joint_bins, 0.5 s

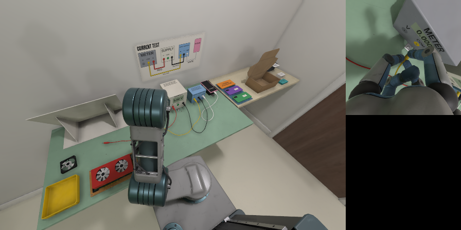R joints -74 107 22 126 -15 7 63, 505 5 63, 49 -1 -87, -2 -100 0, 1, tips 0 -9 160, 28 0 158, 0 11 159, 23 0 98. Torso joints 590. Base. Head -28 51. Camera 7 128 736, 55 -29 -78, -46 -89 0

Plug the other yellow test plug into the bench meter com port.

123 127 141 115 132 125 135 0 128 128 128 128 128 128 128 128 128 128 128 128 128 128 128 128 128 128
